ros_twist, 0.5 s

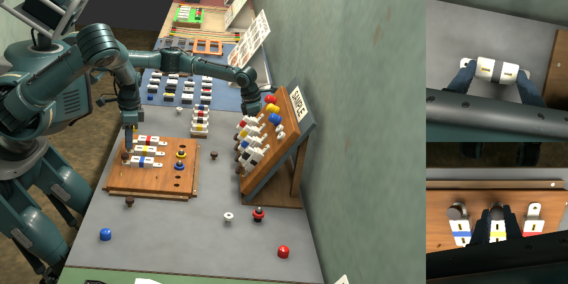R 281 2 858, 0 0 -100, -36 93 0, 22. L 681 296 824, 36 2 -93, 8 -100 0, 68. Base. Camera 696 -1318 1595, -10 88 -46, 98 15 8

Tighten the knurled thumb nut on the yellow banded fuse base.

right_twist: {linear: {x: 0.001, y: -0.001, z: 0.000}, angular: {x: 0.01, y: 0.01, z: -2.25}}
right_gripper: {position: 0.014}
left_twist: {linear: {x: 0.000, y: 0.000, z: 0.000}, angular: {x: 0.00, y: 0.00, z: 0.00}}
left_gripper: {position: 0.058}
cmd_vel: {linear: {x: 0.000, y: 0.000}, angular: {z: 0.000}}
